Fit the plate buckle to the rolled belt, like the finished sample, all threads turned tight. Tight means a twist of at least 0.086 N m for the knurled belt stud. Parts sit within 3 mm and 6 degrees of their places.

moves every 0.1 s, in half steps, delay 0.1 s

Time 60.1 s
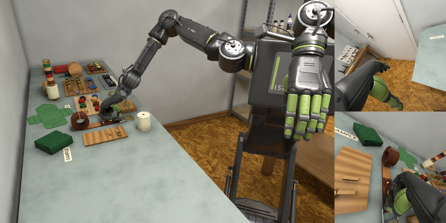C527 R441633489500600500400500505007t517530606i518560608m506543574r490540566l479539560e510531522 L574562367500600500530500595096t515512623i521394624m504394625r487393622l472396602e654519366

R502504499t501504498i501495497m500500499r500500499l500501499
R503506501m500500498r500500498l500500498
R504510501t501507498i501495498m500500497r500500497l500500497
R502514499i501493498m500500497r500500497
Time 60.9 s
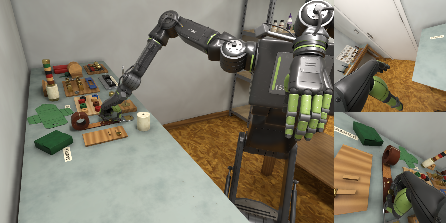C527 R442634489500600500400500505005t518532606i518561607m506543569r490541561l478540556e509533521 L574562367500600500530500595096t515512623i521394624m504394625r487393622l472396602e654519366

hold
R500514500502504499500t500510496i502489495m500501499r500500499l501500499
R502516499502530499500
R503518501500560500500
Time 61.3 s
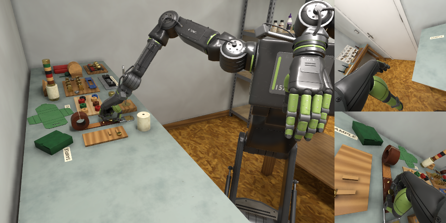C527 R442634489500600500401500514006t518532606i518561607m506544568r490541561l479540555e509533521 L574562367500600500530500595096t515512623i521394624m504394625r487393622l472396602e654519366

R503518501500574500500t500511495i502487495m500500499r500500499l500500499
R503518501502576499500
R503518501501576497500t501513495i503486494m500500499
R501518502501576497500
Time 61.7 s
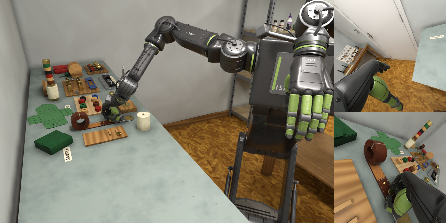C527 R442634490499600500428500570006t518532605i520561607m506544567r490541560l479540554e503539517 L574562367500600500530500595096t515512623i521394624m504394625r487393622l472396602e654519366

R501518502502576499500t501514494i503485493m500500499r499501499
R500518500502570499500
R498516501499544498500
Rt504515494i492488495m500500499r500501499l500501499
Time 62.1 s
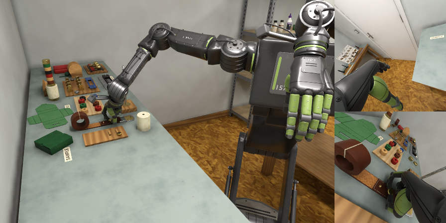C527 R443635489499600500461500592003t514533605i528558606m506544566r490542559l479540554e498544510 L574562367500600500530500595096t515512623i521394624m504394625r487393622l472396602e654519366

R498516501
Rt506515492i496485492m500500499
R506518504501506497500t506516491i503482490m500500499r500500499l500500499
R506518504499530498500
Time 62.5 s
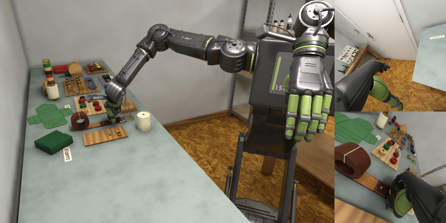C527 R442635489499600500465499594005t515533606i520561607m506544565r490542558l478541553e498544509 L574562367500600500530500595096t515512623i521394624m504394625r487393622l472396602e654519366

R503520503499556498500t505517490i503481489r500500499
R503520503499568498500
R505518503499564498500t506518490i502480489m500501499l501500499
R507518502499542496500
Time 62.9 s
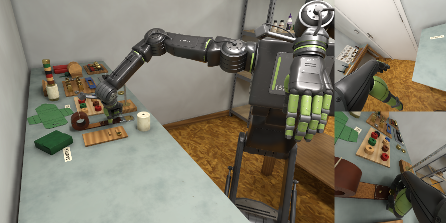C527 R442635489498600500506500600005t513533605i518561606m506544565r490542557l478541552e494549503 L574562367500600500530500595096t515512623i521394624m504394625r487393622l472396602e654519366

Rt507520489i504479488r500501499
hold
hold
R507520502499528498500
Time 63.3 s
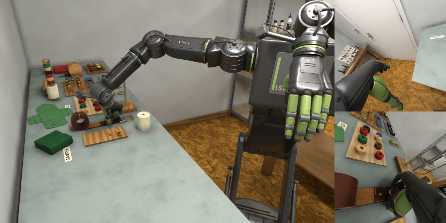C527 R442635489499600500513500599005t513533605i520561606m506545564r490543557l479541551e493549501 L574562367500600500530500595096t515512623i521394624m504394625r487393622l472396602e654519366

R507520502499550498500
R507518502499538498500
hold
hold
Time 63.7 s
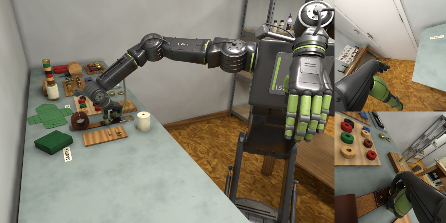C527 R442635489499600500536500593005t513533605i520561606m506545564r490543557l479541551e492552498 L574562367500600500530500595096t515512623i521394624m504394625r487393622l472396602e654519366

Ri503479488m500500499r500500499l500501499
Rt506516492i502483492
R507518502499490498500t502506498i500494498l500500501
R504518501499480498500t500499500i500501500m500500501r500500501l500499501
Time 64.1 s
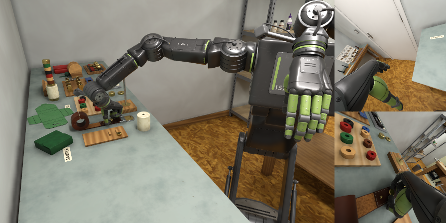C527 R442635489499600501533500594006t513533605i519561606m506545563r490543556l478542551e492551498 L574562367500600500530500595096t515512623i521394624m504394625r487393622l472396602e654519366

R504514501499484498500t499496501i500503500
R505508503t498494502i500505501
R505496503t500492503i499507502m500499505r500500503l501499503
R504484501t502492503i499508503m500500506r500500504
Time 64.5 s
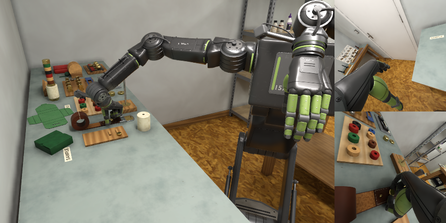C527 R442634489500600501526499596014t514527606i518567607m506544567r490543559l478540553e492551499 L573562367500600500530500595096t515512623i521394624m504394625r487393622l472396602e654519366

R504476499t503493502i498505502m500500506r500498506
R504474501t503498500i499500500m500499505r500499503l501498503
R504482501t501502500m500499504r500500502l501498503
Rr500500502
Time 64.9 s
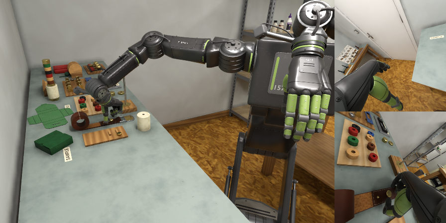C527 R442631489500600500526500596018t517523607i517569607m506544573r490542563l479538556e493549501 L574562367500600500530500595096t515512623i521394624m504394625r487393622l472396602e654519366

Rl500500502
hold
Rr500499501
Rl500501501
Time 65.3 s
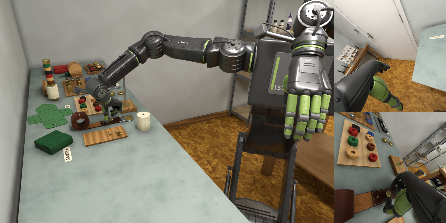C527 R442631489500600500526500596016t516525607i517569607m506544574r490541565l479538558e493549501 L573562367500600500530500595096t515512623i521394624m504394625r487393622l472396602e654519366

R505500503498476501500t500501499i500498500r500499501e508498518
R504504505498436501500t501509497i501491497m500500498r500500499l500501499
R504504505500408500500t501504498i501497499m499500500r500500501l500500501
R503502503500398500500t501510497i501492497m500500498r500500498l500500499e531470551
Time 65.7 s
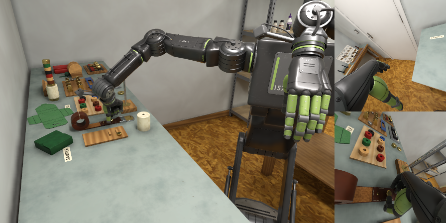C527 R442632490500600501476500597007t517531605i518563606m506544573r490540565l479539559e497546508 L573562367500600500530500595096t515512623i521394624m504394625r487393622l472396602e654519366

R502502499497420499500t500497501i499503502m500500502r500500501l500500501
R502500499500462500500t500496502
Rm500500502
R502498499500500500500
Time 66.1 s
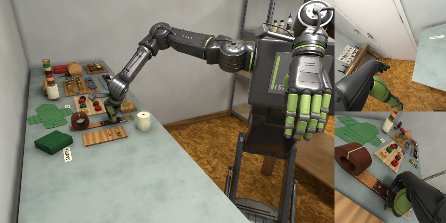C527 R442632489500600501451499587011t517529606i517566608m506544574r490540566l479539559e500543513 L573562367500600500530500595096t515512623i521394624m504394625r487393622l472396602e654519366

hold
hold
R503500503t500505500i500495500
R501502504
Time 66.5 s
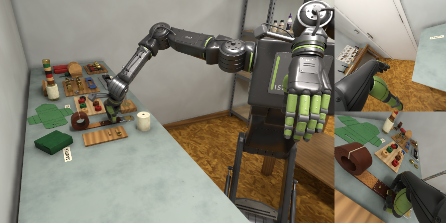C527 R442633490500600500451500587008t517531606i518564608m506543574r490540566l479539559e500543513 L573562367500600500530500595096t515512623i521394624m504394625r487393622l472396602e654519366

R501502502i500495500
R502502499t500497500i500495500
R503502501t500497500i500499500
R502504499t501502499i501497498m500500499r500500499l500500499
